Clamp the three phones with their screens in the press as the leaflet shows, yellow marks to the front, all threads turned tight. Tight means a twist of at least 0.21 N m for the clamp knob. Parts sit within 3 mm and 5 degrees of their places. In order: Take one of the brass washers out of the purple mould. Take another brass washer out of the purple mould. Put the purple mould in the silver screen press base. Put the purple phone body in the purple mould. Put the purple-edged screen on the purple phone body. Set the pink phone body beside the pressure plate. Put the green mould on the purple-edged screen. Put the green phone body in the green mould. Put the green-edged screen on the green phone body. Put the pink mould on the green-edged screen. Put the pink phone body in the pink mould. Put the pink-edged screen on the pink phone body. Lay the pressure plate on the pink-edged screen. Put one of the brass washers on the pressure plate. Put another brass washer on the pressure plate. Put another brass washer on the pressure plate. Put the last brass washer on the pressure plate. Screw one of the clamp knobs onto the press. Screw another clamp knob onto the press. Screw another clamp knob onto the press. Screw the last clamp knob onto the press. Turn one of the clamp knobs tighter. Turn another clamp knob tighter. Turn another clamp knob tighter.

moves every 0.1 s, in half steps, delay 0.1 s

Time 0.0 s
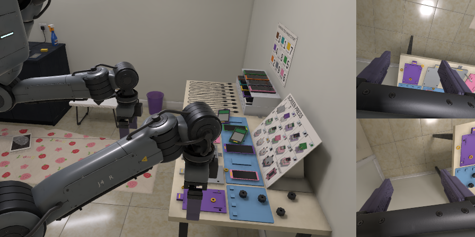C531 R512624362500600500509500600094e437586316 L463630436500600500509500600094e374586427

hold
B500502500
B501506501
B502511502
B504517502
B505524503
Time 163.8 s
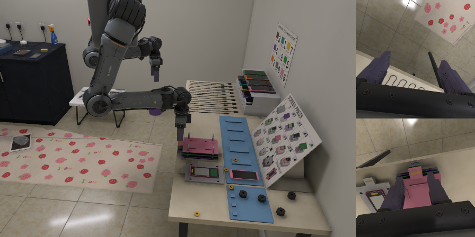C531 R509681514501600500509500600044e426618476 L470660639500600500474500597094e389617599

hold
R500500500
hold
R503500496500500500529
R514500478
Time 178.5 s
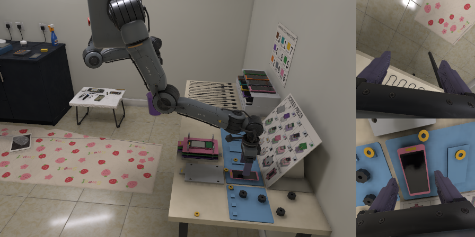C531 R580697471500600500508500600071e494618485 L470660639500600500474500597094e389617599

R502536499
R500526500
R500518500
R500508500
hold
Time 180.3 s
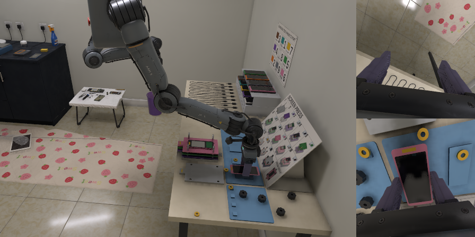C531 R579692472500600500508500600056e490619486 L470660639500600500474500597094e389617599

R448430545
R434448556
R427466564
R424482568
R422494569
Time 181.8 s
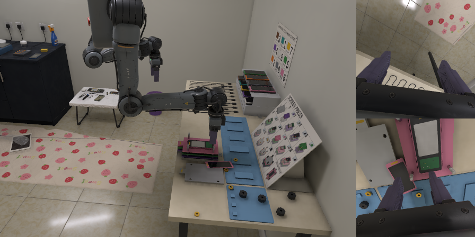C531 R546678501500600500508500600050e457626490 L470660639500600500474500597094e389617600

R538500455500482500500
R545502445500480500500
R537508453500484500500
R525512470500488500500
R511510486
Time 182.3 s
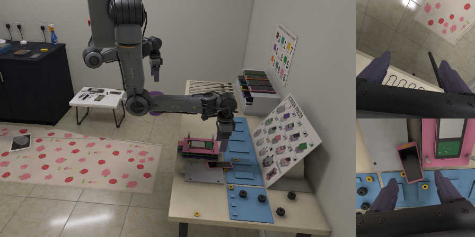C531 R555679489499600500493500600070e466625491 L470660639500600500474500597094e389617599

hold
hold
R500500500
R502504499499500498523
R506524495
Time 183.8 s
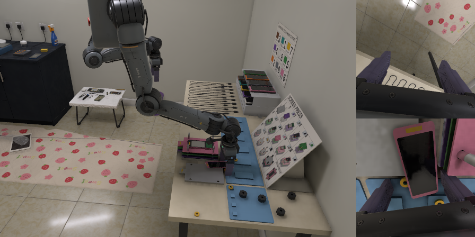C531 R561705485500600500491500600094e474624490 L470660639500600500474500597094e389617600

R499502485
R499502479
R497500475
R497500479
R498498486
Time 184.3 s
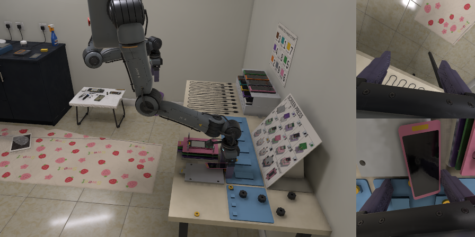C531 R561705480500600500491500600093e474624489 L470660639500600500474500597094e389617599

R499484498500504500500
R502470508500510500500
R502462514500518500500
R502462513500520500500
R500476509500512500500
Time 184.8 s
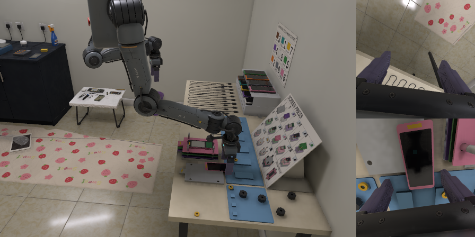C531 R561697481501600500503500600093e472624490 L470660639500600500474500597094e389617599

hold
hold
hold
R504510505498500501477
R506520508
R505526506
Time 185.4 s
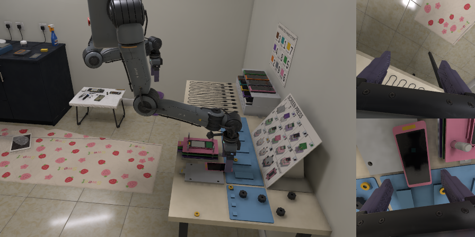C531 R561698482500600499504501600093e473624490 L470660639500600500474500597094e389617599

R502526504
R500522500
R499516498
R500508500
hold
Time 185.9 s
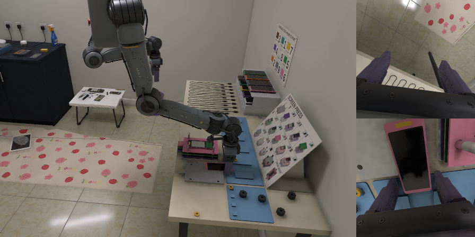C531 R562704483500600499504501600070e475624490 L470660639500600500474500597094e389617600

hold
hold
R499500498500500500480
hold
R500500500
hold
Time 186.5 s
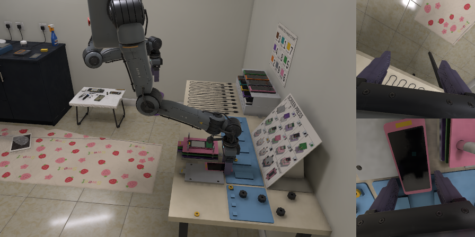C531 R562704483500600499504501600070e475624490 L470660639500600500474500597094e389617599

hold
hold
hold
hold
R500498500
R500488500
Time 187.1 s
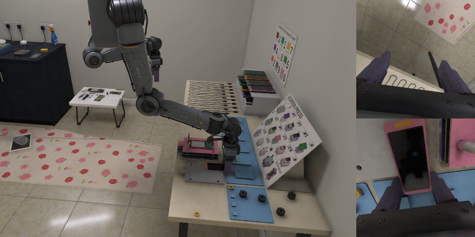C531 R562704483500600499504501600056e475624490 L470660639500600500474500597094e389617599

R498472501
R497448504
R495426507
R489414519501502502500
R478414533
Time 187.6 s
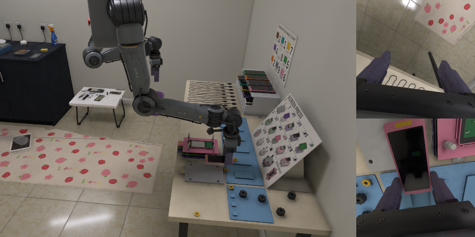C531 R561690484501600499504501600056e471625490 L470660639500600500474500597094e389617599

R465432552501502502500
R453456567
R444484578500504500500
R445506580500504500500
R452530570
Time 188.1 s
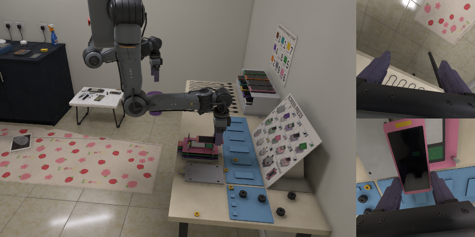C531 R548678503500600499508501600056e458626489 L470660639500600500474500597094e389617600

R463546553501502502500
R479552530
R493546512
R499526503
R500508500
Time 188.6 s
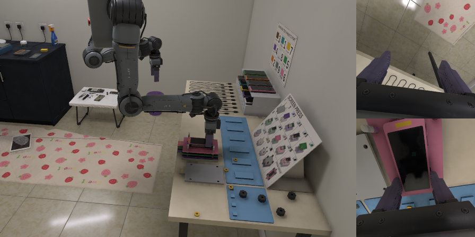C531 R543689511499600499509501600056e455626490 L470660639500600500474500597094e389617600

hold
hold
R500504500
R500508500
R500510500499500498500
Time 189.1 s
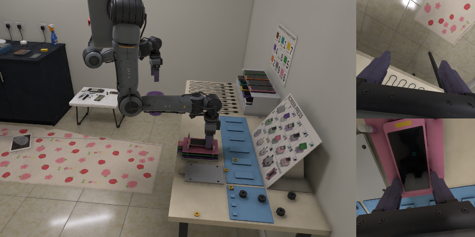C531 R542691511499600499508501600056e455626490 L470660639500600500474500597094e389617599

R500508500
hold
hold
R500502500500500500510
R500502500500500500508
hold
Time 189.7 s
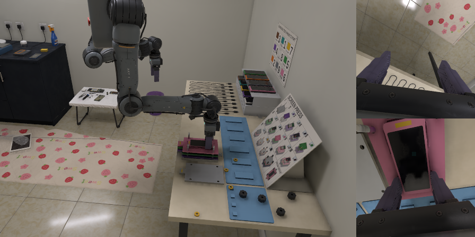C531 R542692511500600499508501600056e455626490 L470660639500600500474500597094e389617599

hold
R500496500
R500478500
R500458500
R500446500
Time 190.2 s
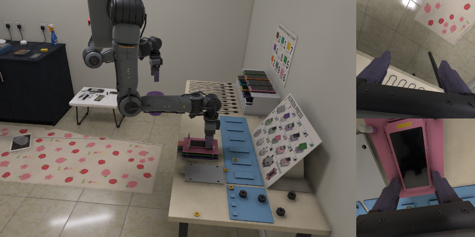C531 R542689511500600499508501600064e455626490 L470660639500600500474500597094e389617599

R500446500
R500468500
R500490500
hold
hold
B499498500
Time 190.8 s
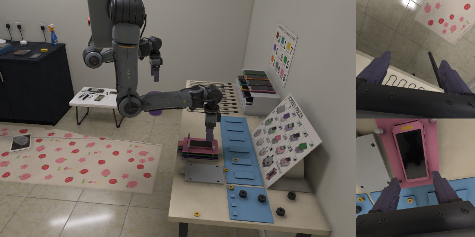C531 R542680511500600499508501600064e455626488 L470660639500600500474500597094e389617599

B497492501
B493482502
B489473504
B485465505
B482457506
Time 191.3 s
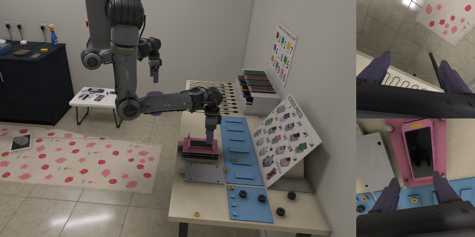C531 R542680502500600499508501600064e454626477 L468660630500600500473500596094e387617587

B480450506
B478446507
B477442508
B476439508
B475438508
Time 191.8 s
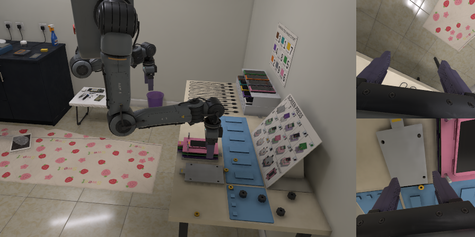C531 R539680474500600499505501600064e452626445 L462660599500600500471500596094e383617553

B474438508
B475439508
B477442508
B479446508
B481452507
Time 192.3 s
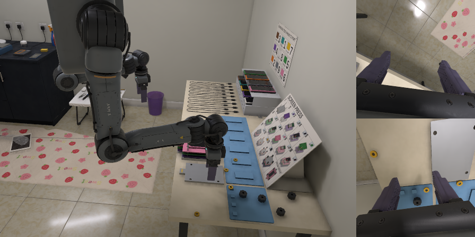C531 R537680441500600499502501600064e451626410 L456660564500600500468500595094e378617517

B483459505
B486467504
B489475503
B493483502
hold
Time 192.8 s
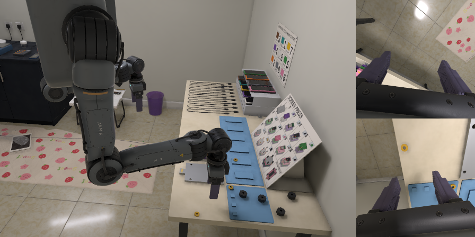C531 R536680422500600499500501600064e451626392 L453661544500600500466500594094e377617498

R501500504
hold
hold
hold
hold
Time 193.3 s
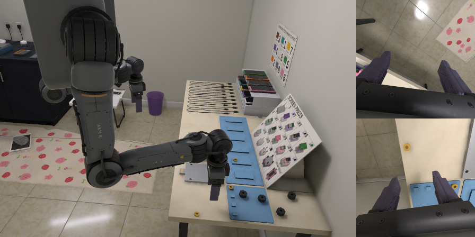C531 R537680422500600499500501600064e451626392 L453660543500600500466500594094e377617498

hold
R500504500 L500502500
R500514500e500514500 L500514500e500514500
R500530500e500532500 L500532500e500532500
R500540500e500542500 L500542500e500542500
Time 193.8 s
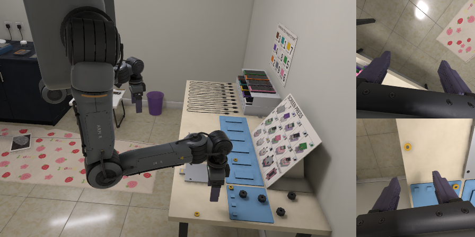C531 R537682422500600499500501600064e451629392 L453663543500600500466500594094e377620497

R500540500e500542500 L500540500e500542500
R500534500e500538500 L500532500e500538500
R500518500e500522500 L500518500e498522501
hold
hold
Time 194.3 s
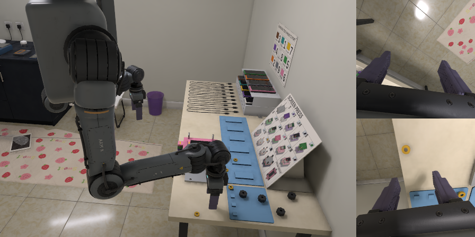C531 R537690422500600499500501600064e451636392 L453671543500600500466500594094e377628498

R500502500
hold
R500500500500500500530
R503492514500488500500
R506482532503472501500
R513482561505446502500
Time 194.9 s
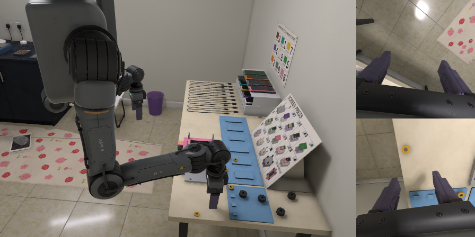C531 R537689424500600499493501600064e452636394 L453671543500600500466500594094e377627498

R520490591508418503500
R524494607508404503500
R522498609508400505500
R521500605507400508500
R520500604505404509500
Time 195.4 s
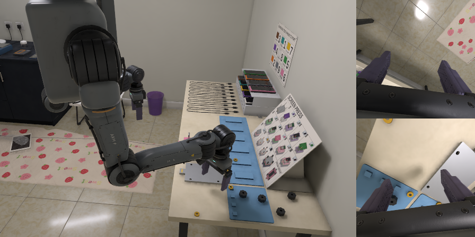C531 R542687447495600504429494570094e463635406 L453671543500600500466500594094e377627498

R517498590503418507500
R513498568502436506500
R507500536501462502500
R502500512
hold
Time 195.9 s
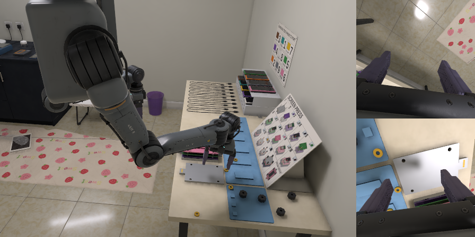C531 R546687468487599500401487509094e478629419 L454671544500600500466500594094e377627498

hold
L517508478500504500460
L537516456500508500460
R500500500 L555522436500512500460
L567524423500514500500
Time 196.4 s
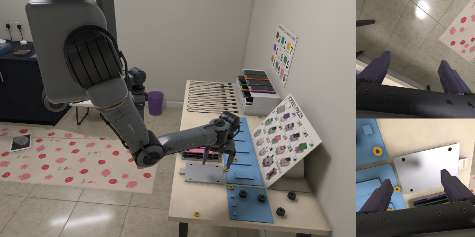C531 R546687468487599500401487509094e478629419 L459673537500600500470500595091e376628504

L573526416499516498461
L574528414497516499500
L575528411497516499500
L575528411499516498500
L573528412500516500500
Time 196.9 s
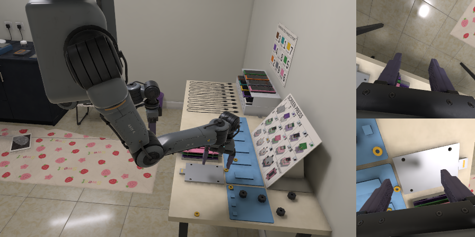C531 R546687468488599500401488509094e478629419 L476680516500600500483500599054e386632513

L573528412498516501500
L576526413497516499500
L576526413497516499500
L573528412497516499500
L570532415499516498500
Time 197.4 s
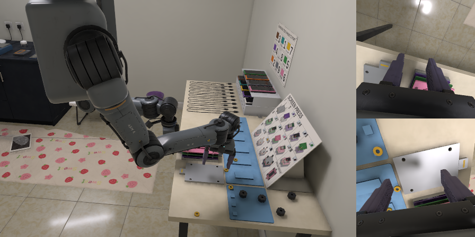C531 R546687468488599500401488509094e478629419 L498689490499600500500500600044e413636512

L559542430499512498500
L545552449497510499500
L523552472
L507544491
L500534500
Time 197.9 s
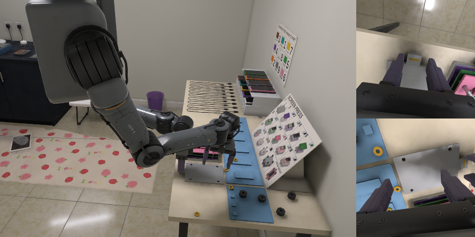C531 R546687468488599500401488509094e478629419 L510701476500600500509500600044e426635506

L500522500
L500510500
hold
hold
hold
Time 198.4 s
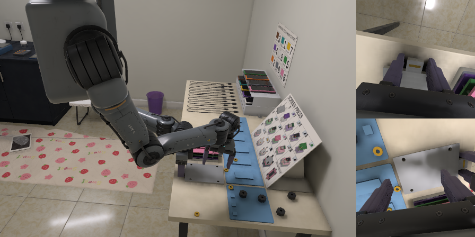C531 R546687468487599500401488509094e478629419 L510706476500600499508501600044e426635505

R500522500501500502500 L502500499500500500477
R500542500
R499532498
R500514500
R498524501
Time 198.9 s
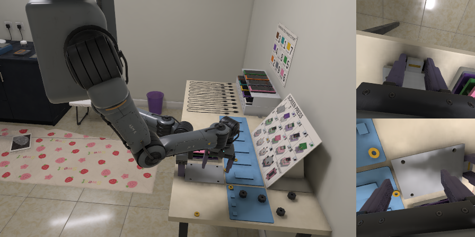C531 R546693468487599501401487509094e479629418 L510706476500600499509501600030e426635505

R498542501502498499500
R500544500
R501534502
R496520501
R492510501
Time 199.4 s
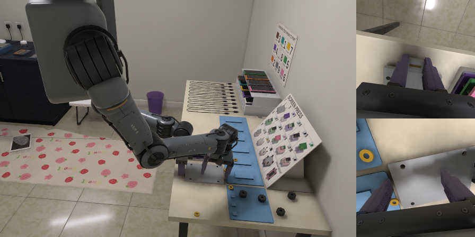C531 R546702468487599501401487508094e481629417 L510706476500600499509501600030e426635505

R487506501 L507500502
R487502501 L511500502
R485502499 L513500501
hold
hold
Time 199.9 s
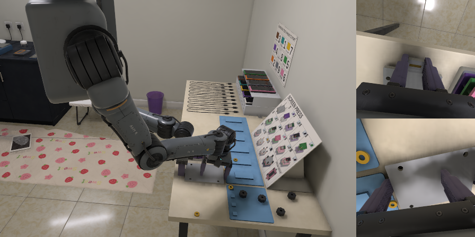C531 R545703468489599502401489509094e480630416 L510706476498600500509501600030e427635505

hold
hold
Re488502509
hold
Re487502511 L513498501500498496500
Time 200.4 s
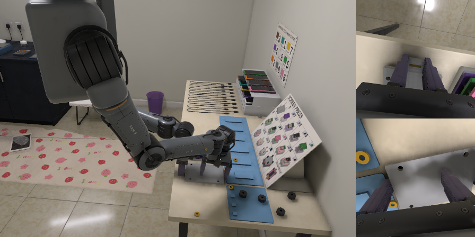C531 R545703468489599501401489509094e479630416 L510706476498600500509501600030e427635505

R487496501 L513490501
R487482501 L513478499
R488460502 L513454499
R488436502 L513430501
R490420502500500504500 L512414504499500496500
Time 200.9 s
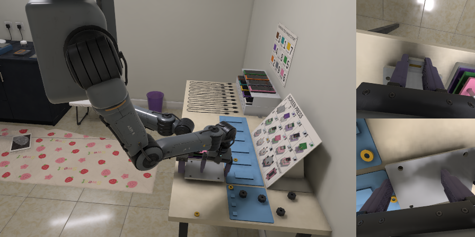C531 R545694468489599502401489509094e476631417 L510697476498600500510500600030e426635506

R490410502500504506500 L512404504500502496500
R489424500500510506500 L511416513500508496500
R487452501500518504500 L513444523501518497500
R485478501500516504500 L510472520501516497500
L508488510
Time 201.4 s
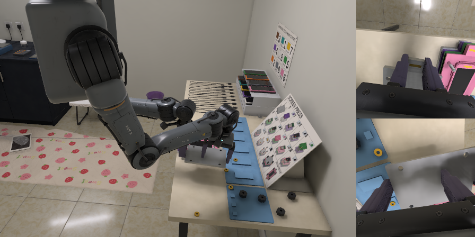C531 R544678468489599503403488520094e474631418 L511681480498600501521500598030e426635507

hold
R493500503500500504500
hold
B503505505
B509517516
